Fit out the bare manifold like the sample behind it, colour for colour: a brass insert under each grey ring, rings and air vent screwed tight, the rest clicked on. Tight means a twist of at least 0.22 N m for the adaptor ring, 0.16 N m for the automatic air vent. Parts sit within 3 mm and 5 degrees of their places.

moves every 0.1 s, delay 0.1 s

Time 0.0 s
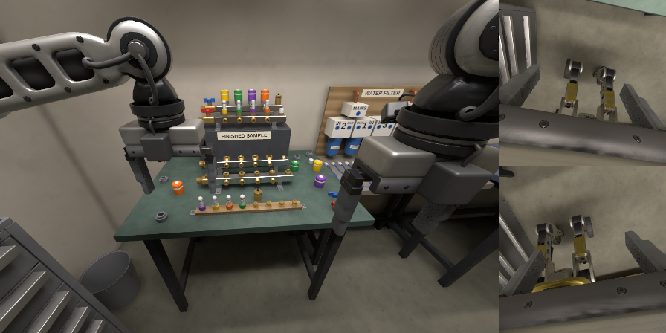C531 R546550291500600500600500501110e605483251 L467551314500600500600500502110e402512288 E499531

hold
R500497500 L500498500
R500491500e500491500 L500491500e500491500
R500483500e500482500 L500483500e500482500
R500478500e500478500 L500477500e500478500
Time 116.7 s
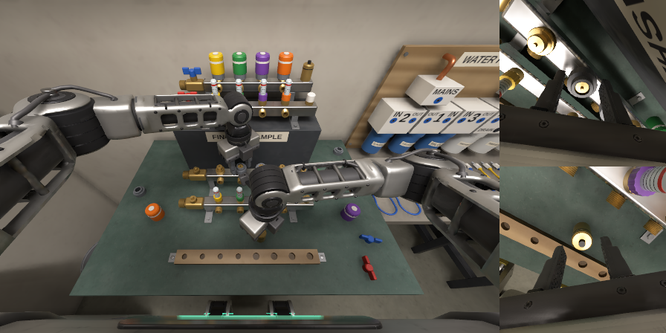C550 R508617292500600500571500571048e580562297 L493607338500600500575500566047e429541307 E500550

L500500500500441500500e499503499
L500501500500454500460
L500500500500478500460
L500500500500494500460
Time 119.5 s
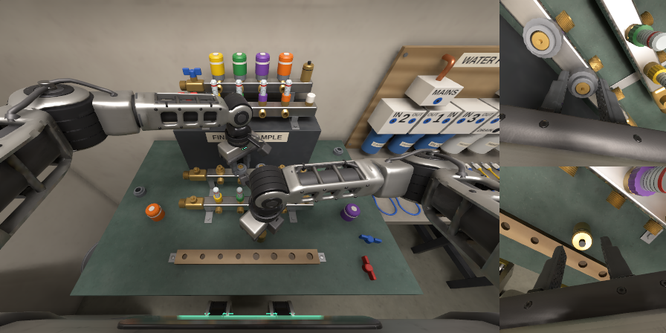C550 R508617292500600500571500571048e580562297 L493608338500600500423500436038e429538307 E500550

L500500500500500500509
L500500500500496500500
L500500500500477500500e499497500
L500500500500456500500
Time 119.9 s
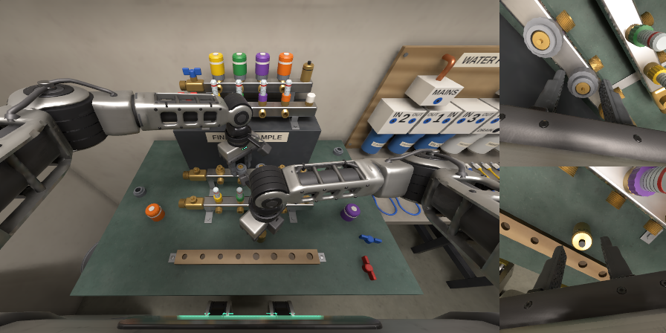C550 R508617292500600500571500571048e580562297 L493608338500600500425500434048e429538307 E500550

L500499500500447500500
L500500500500445500500
L500500500500445500500e500499500
L500500500499445500500
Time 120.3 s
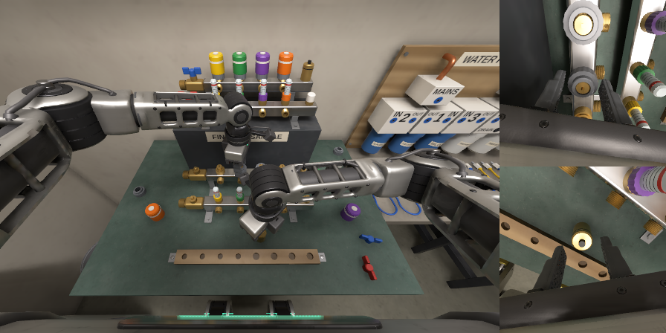C550 R508617292500600500571500571048e580562297 L493608338500600500488500401047e429538307 E500550

L500500500500445500500
L500500500500445500500
L500500500500445500500e498501499
L500500500500445500500
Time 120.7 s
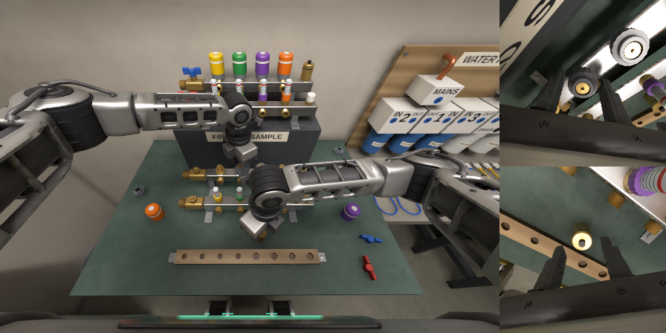C550 R508617292500600500571500571048e580562297 L493608338500600500565500424047e429538307 E500550

L500500500500445500500
L500501500500445499500e500501500
L500500500500445499500
L500500500500445500500
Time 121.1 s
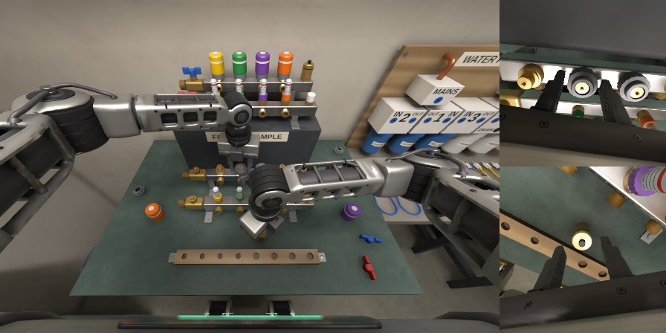C550 R508617292500600500571500571048e580562297 L493608338500600500600500497047e429539307 E500550

L500500500500445500500
L500500500500445500500e500501500
L500500499500445500500
L500500500500448500460
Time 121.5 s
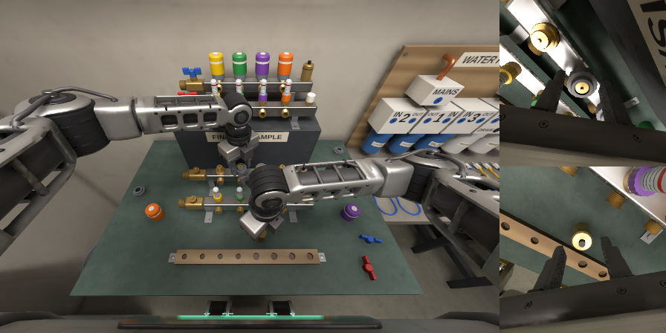C550 R508617292500600500571500571048e580562297 L493608338500600500569500572047e429540307 E500550

L500500500500468499460
L500500500500489500460
L500500500500498500490
L500500500500504500490
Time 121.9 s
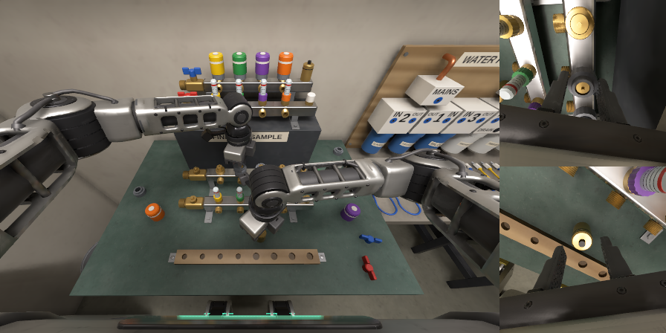C550 R508617292500600500571500571048e580562297 L493608338500600500526500596038e429542307 E500550

L500500500500523500490
L500500500500544500500e501496501
L500500500500553500500
L500500500500554500500
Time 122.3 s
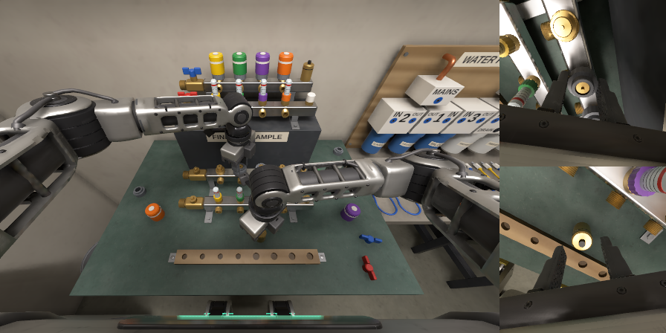C550 R508617292500600500571500571048e580562297 L493608338500600500557500582038e429541307 E500550

L500500500500555500500e501495501
L500500500500555500500
L500500500500555500500
L500500500500555500500
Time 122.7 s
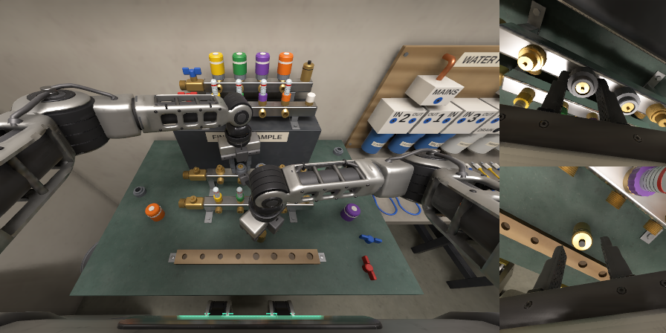C550 R508617292500600500571500571048e580562297 L493608338500600500599500514038e429539307 E500550

L500500500500555500500e499496500
L500500500500555500500
L500500500500555500500
L500500500500555500500e500498500
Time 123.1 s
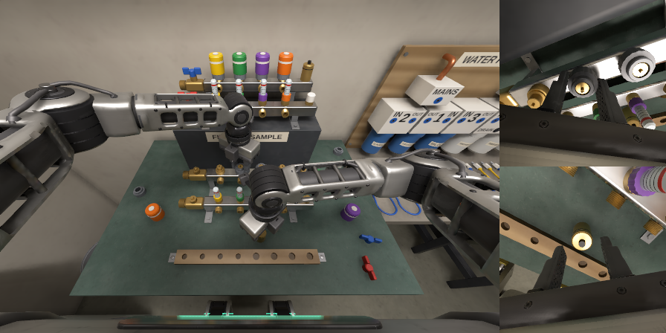C550 R508617292500600500571500571048e580562297 L493608338500600500577500436038e429538307 E500550

L500500500500555500500
L500500500500554500500e499496500
L500500500500554500500
L500500500500552500500
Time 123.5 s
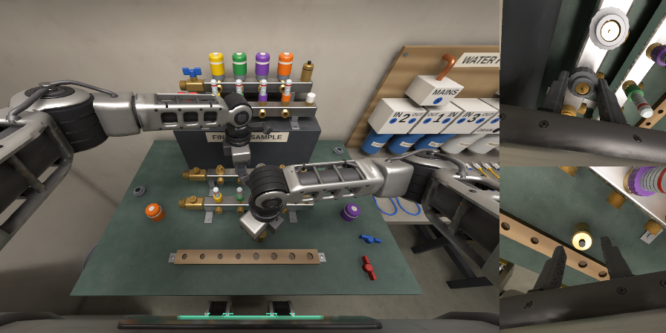C550 R508617292500600500571500571048e580562297 L493608338500600500506500400038e429538307 E500550

L500500500500534500500
L500500501500513500490
L500500501500503500490
L500500500500502500490
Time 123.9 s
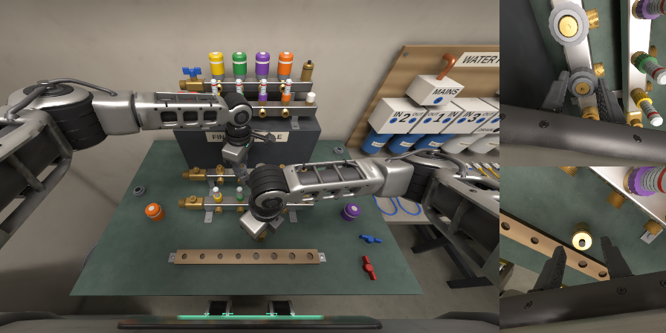C550 R508617292500600500571500571048e580562297 L493608338500600500459500409037e429538307 E500550

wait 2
R500508500 L500500500500501500500
R500517500500500501500 L500500500500500500500
R500520500
R500518500
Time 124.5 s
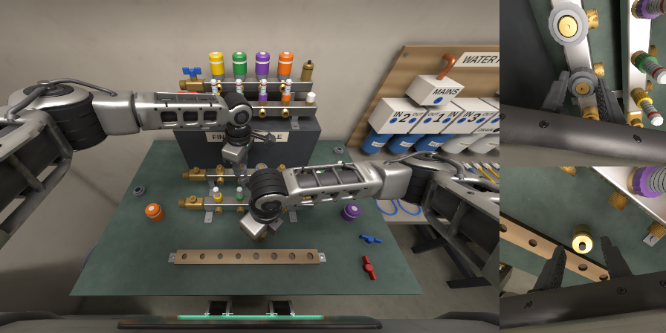C550 R508621292500600500571500571048e580564296 L493608338500600500459500409037e429538307 E500550

R500516500
R500513499
R500507500
R500503500500500500460 L500500500500500500511
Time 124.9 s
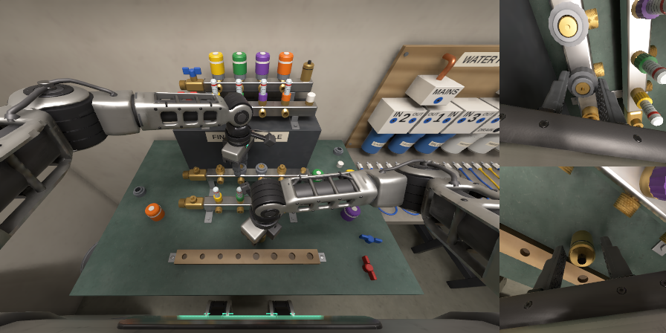C550 R508628292500600500571500571048e580567294 L493608338500600500459500409037e429538307 E500550

R500501500500500500460
R500500500500500500460
R500500500500500500490
R500498500500499500490 L500498500
